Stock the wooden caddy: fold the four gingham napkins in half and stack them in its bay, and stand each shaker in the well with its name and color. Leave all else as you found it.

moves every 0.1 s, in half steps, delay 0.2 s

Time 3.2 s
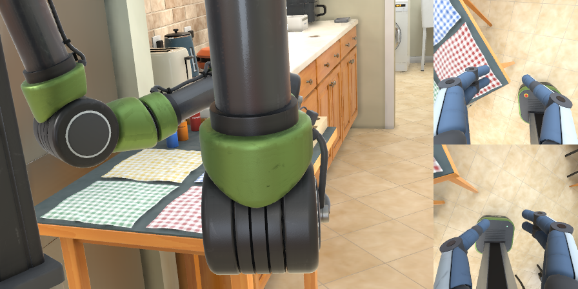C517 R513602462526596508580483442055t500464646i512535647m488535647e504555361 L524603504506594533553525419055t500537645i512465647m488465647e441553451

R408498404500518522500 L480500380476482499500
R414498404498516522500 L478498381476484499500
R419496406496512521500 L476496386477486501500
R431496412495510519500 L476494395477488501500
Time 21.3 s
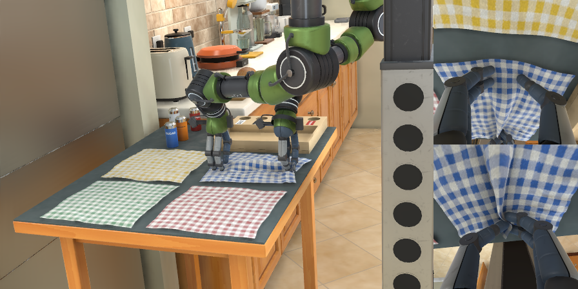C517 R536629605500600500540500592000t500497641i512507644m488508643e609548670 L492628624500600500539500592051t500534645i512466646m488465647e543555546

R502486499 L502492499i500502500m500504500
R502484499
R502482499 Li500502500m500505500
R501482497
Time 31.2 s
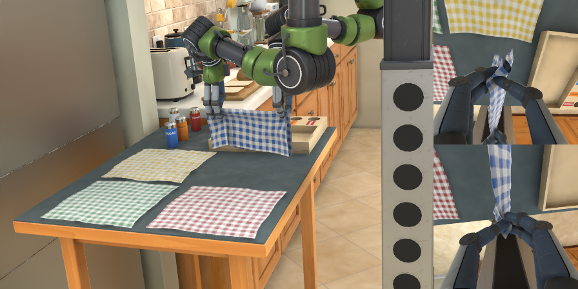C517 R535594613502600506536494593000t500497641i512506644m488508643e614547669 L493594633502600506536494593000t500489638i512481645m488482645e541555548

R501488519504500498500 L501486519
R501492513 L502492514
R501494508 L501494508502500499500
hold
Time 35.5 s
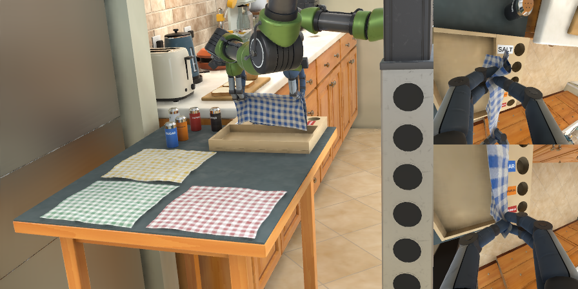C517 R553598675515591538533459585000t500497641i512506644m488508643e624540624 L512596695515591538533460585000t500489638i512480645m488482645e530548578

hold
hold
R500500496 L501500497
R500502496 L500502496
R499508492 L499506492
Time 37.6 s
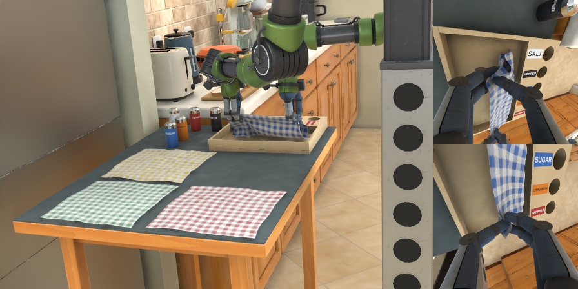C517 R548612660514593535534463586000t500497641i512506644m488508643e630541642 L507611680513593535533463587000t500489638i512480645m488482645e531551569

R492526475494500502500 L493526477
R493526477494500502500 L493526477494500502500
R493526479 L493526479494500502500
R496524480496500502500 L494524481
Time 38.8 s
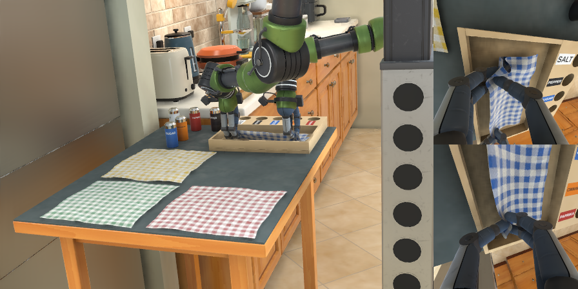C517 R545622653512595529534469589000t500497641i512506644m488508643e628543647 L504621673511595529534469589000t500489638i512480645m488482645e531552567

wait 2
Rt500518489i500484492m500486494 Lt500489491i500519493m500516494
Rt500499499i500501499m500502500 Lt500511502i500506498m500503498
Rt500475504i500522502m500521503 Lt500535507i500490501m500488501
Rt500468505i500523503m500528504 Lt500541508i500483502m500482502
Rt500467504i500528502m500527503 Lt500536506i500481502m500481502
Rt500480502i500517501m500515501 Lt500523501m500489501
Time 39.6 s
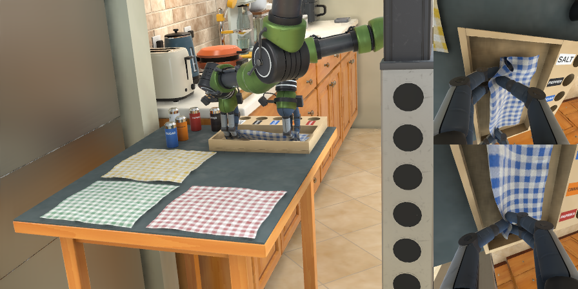C517 R545622653512595529534469589011t500487643i512515645m488516645e628543647 L504621673511595529534469589010t500507642i512479645m488479645e531552567

Rt500481501i500509500m500505500 Li500495500
Rt500480501 Lt500505500m500497500
Rt500479501 Li500498500m500497500
Rt500478501 L500500494500500500500i500498500
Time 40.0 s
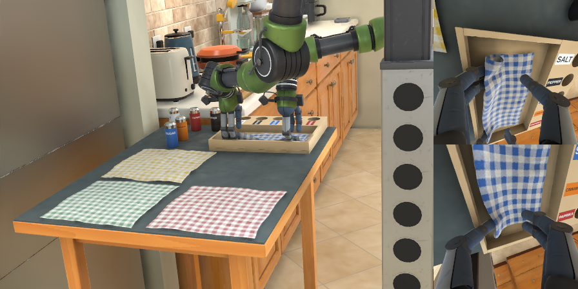C517 R545622654511595528535469589045t500474644i512535647m488536647e628542647 L504621673511595529534469589054t500536645i512465647m488466646e531552567

Rt500478501
Rt500477501
Rt500477500 Lm500498501
Rt500477500
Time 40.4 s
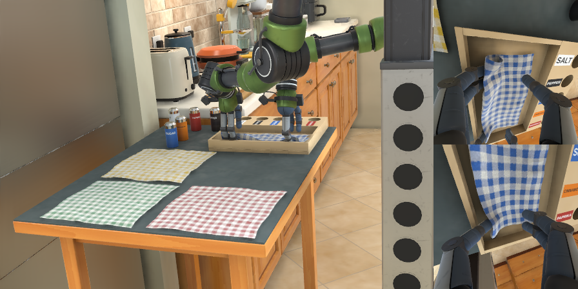C517 R545622654511595528535470589050t500469644i512536647m488536647e628542646 L504621673511595529534469589055t500537646i512465646m488465646e531552567

Rt500477500
hold
Rt500479500 Li500501500
L499498498m500501500
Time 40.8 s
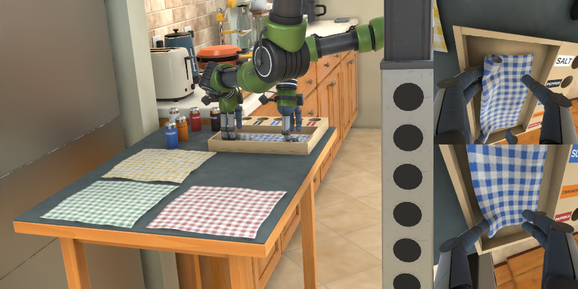C517 R545621654511595528535470589055t500464645i512536647m488536647e628542646 L504621673511595529534469589056t500537646i512464646m488463647e531552567

R499506492502498499500
R499504492500498500500 L499496498498500501500m500502499
R499502492496500502500 L498496496494500502500
R499500492494500502500 L498494496493500503500
R500496489493500503500t500485499 L498492494491500504500
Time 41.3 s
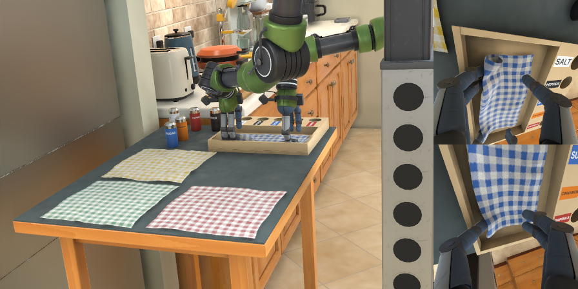C517 R545621653510596527534471589058t500460646i512536647m488536647e628542646 L504621673511595528534470589055t500537646i512464647m488464647e531552567

R499490487491500504500t500489499 L499488492489500505500
R498484486491500504500t500492499 L498484490489500505500
R496480484491500504500t500495500 L497482488489500505500
R495476483489498505500t500498500 L496478484489500505500
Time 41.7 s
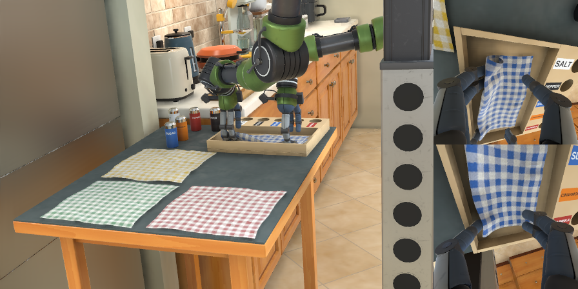C517 R545620652508597522535477591066t500452646i512536647m488536647e629542642 L503619672508597522535477591055t500537646i512464647m488465646e531552568

R494472481488498503500t500501500 L494472481489500505500
R494466476488500503500t500503500 L494468474489500505500
R492460471489500505500t500506500 L492462471489500505500
R492458466489500505500t500509500 L492460466489500505500
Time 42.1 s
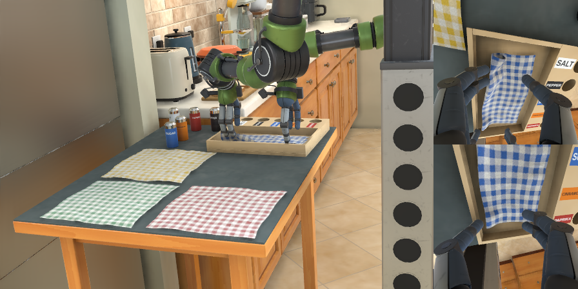C517 R543616649506599515535483592066t500453646i512536647m488536647e629541641 L502615669506599516535483592055t500537646i512464647m488465646e531552568

R490456461489500505500t500508500 L491458463489500505500
R491460458491500504500t500506500 L492460460489500505500
R493462457491500504500 L493462457491500504500
R495468463493500503500 L495468461492500501500
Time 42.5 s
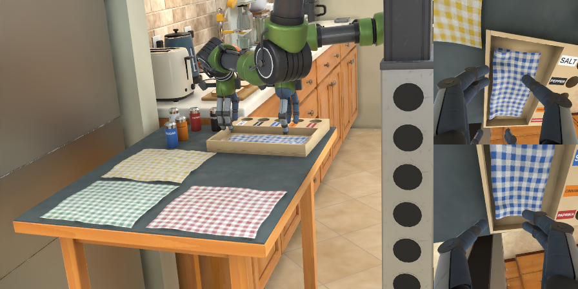C517 R542609643504599509536490593057t500461646i512536647m488536647e631541644 L501609663503600509536490593055t500537646i512464647m488465646e533552565

R500476468493500503500 L498476468494500500500
R499484477 L499484477
R501492487 L501492487496500502500
L500496494
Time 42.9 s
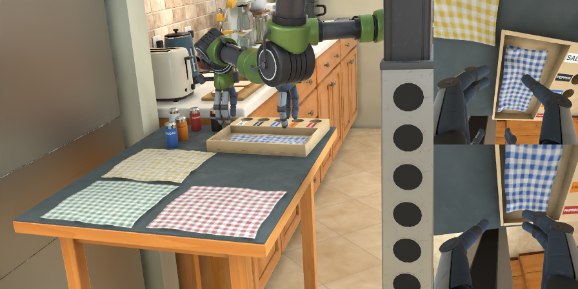C517 R541605638502600506536494593056t500463646i512536647m488536647e632540648 L500605658502600506536494593055t500537646i512464647m488465646e533553563

R501498497
hold
hold
R500500494t500499500i500502500m500502500 L496500495t500502500i500498500m500498500
R498500490 L489500489
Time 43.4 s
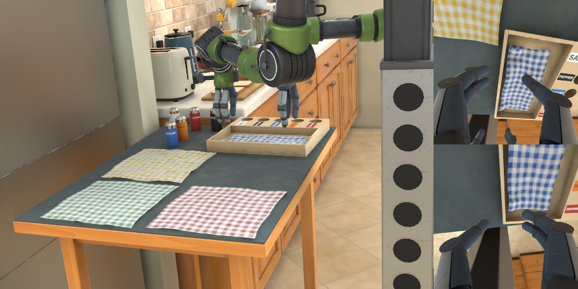C517 R541604637502600505536495593056t500463646i512536647m488536647e632540649 L500604657502600504536495593055t500537646i512464647m488465646e534553562

R495500483 L474500480m500498500
R493500473t500499500 L459498469
R490500461 L443498457
R486500452498500501500 L427500446498500501500
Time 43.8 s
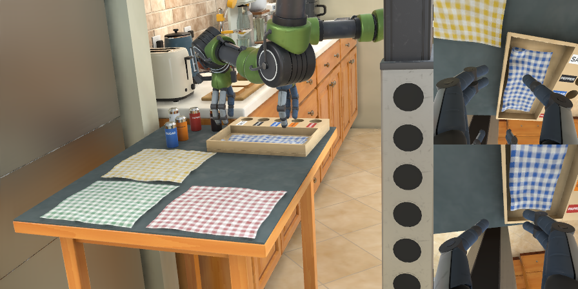C517 R540604635502600505536495593058t500462646i512537647m488537647e631540652 L496604655502600505536495593058t500538646i512463646m488463646e533553562

R483500440 L413500432
R480500430 L402500422496500502500
R478502420498500501500 L395500414
R475502413 L392500408496502502500
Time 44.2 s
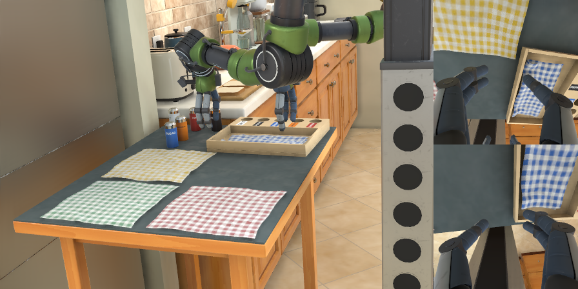C517 R537604626502600505536495593059t500462646i512537647m488537647e626543662 L483604644502600504536496593058t500538646i512463646m488463646e531553560

R475504409496502502500 L393502404496502502500
R474504407 L396502402496502502500
R474504407 L400502401
R474504407496500502500 L402500400496500502500
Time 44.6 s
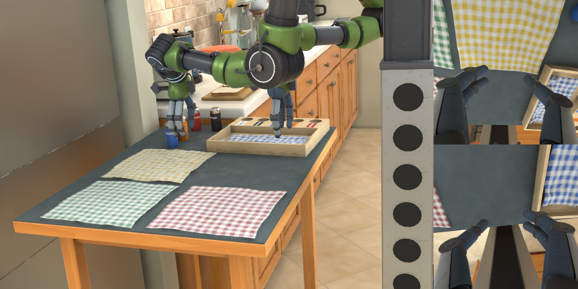C517 R533605611501600504537496593059t500462646i512537647m488537647e614547668 L464604629501600503537497593058t500538646i512463646m488463646e526552559

R475504409 L407502396494502502500
R475506409496500502500 L407502396
R474506411496502502500 L410506394
R474508411 L412510394
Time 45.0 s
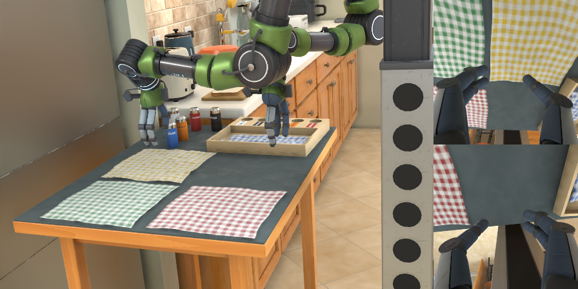C517 R528606596500600503537497593059t500462646i512537647m488537647e601551666 L448605612500600501538499593059t500538646i512463646m488463646e519551558

R474508411496502502500 L415518390
R474510411 L417524389498502501500
R475512409 L419530389
R475516409 L422534392
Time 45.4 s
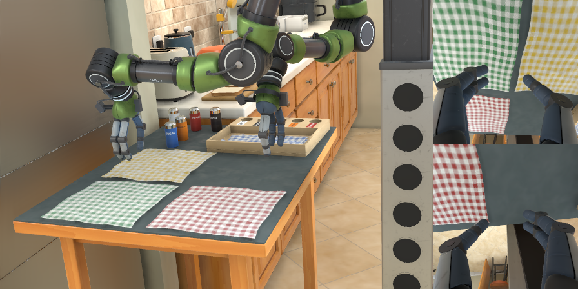C517 R523608581500600501538499593059t500462646i512537647m488537647e590554659 L432608594500600501538499592059t500538646i512463646m488463646e509548556

R476520410497502499500 L432534399500502500500
R474524411 L440532408
R475526413498502501500 L452528422498502501500
R475528415 L463522437
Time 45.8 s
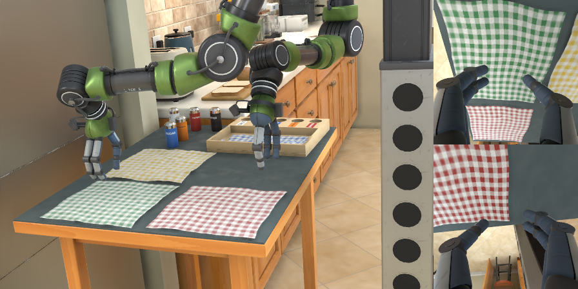C517 R518611566500600500538499592059t500462646i512537647m488537647e580555648 L420614577500600501539499592059t500538646i512463646m488463646e498543552

R476530421 L475514456
R479530429498502501500 L486508471
R481530439
R485528448 L500500496
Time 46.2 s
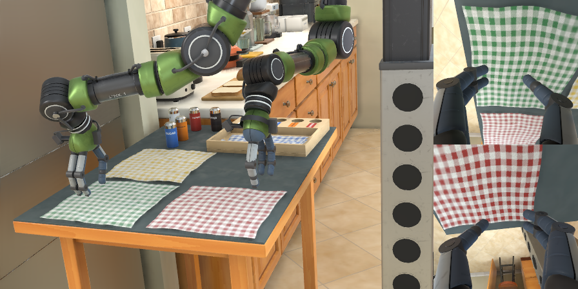C517 R514616552500600500539499592059t500462646i512537647m488537647e572553637 L414617568500600500540500592059t500538646i512463646m488463646e491540549

R487526460
R491520467
R495516478
R496510486
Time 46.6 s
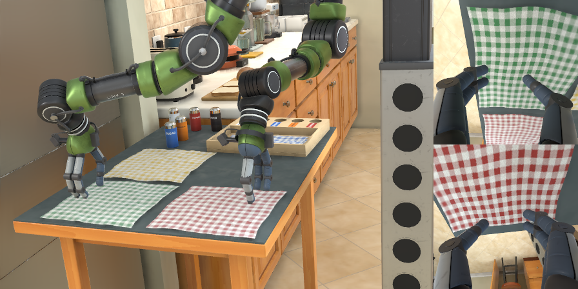C517 R511621544500600500540500592059t500462646i512537647m488537647e568551630 L414617567500600500540500592059t500538646i512463646m488463646e491539549

hold
R501500497
hold
hold
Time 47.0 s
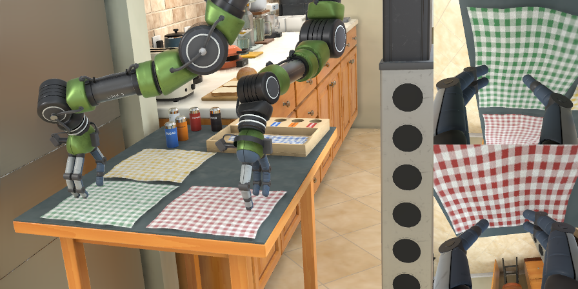C517 R510622542500600500540500592059t500462646i512537647m488537647e566551628 L414617567500600500539500592059t500538646i512463646m488463646e491539549

hold
hold
R503500503 L503498503
hold
R503498503
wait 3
R503504501
R503508501
R503516503
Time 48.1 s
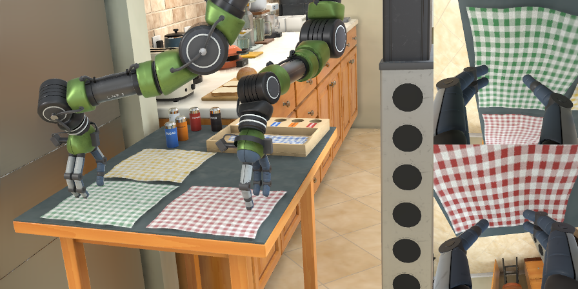C517 R510622542500600500540500592059t500462646i512537647m488537647e567551628 L414617567500600500539500592059t500538646i512463646m488463646e491539549

R503520503
R504522505
R502520504
R503518503
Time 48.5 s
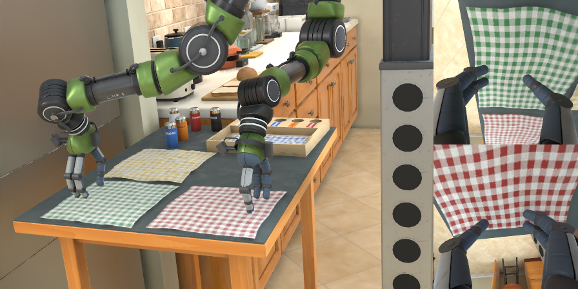C517 R511625543500600500540500592059t500462646i512537647m488537647e566551628 L414617567500600500539500592059t500538646i512463646m488463646e491539549

R503514501
R503510501
hold
hold
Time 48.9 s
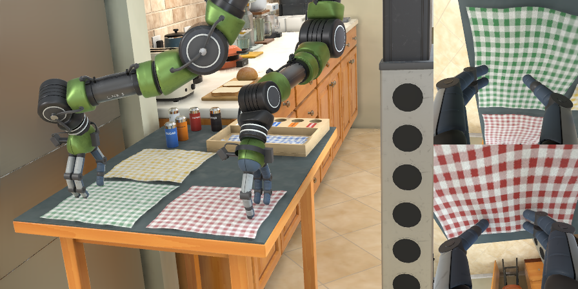C517 R511628543500600500540500592059t500462646i512537647m488537647e566551627 L414617567500600500539500592059t500538646i512463646m488463646e491539549

hold
R503502503t500505500i500495500m500495500
hold
R503504501t500505500
Rt500505500i500495500m500495500
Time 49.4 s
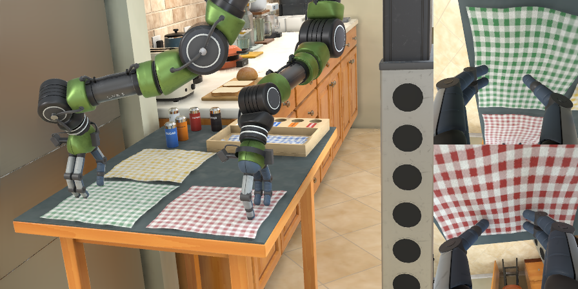C517 R511629543500600500540500592054t500464646i512535647m488537647e566551627 L414617567500600500539500592059t500538646i512463646m488463646e491539549

Rt500505500i500495500m500495500
Rt500506500
Rt500506500i500495500
Rt500506500i500495500m500499500
